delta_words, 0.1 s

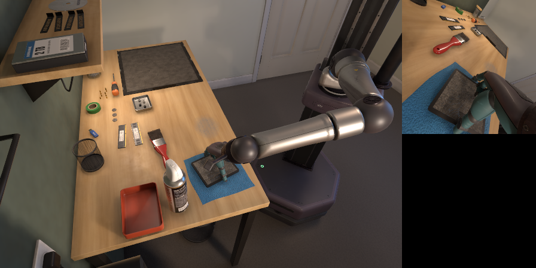R 49 746 535, -1 100 1, -51 -1 86, 82, tips 15 -19 120, 15 111 121, 6 44 73, -10 40 64, -21 39 58. Camera 1520, 0 73 68, 100 0 0

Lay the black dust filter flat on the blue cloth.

R right 11 down 3 near 28 cw 9 close 15t500508503i500493503m500500501r500500500l500500501
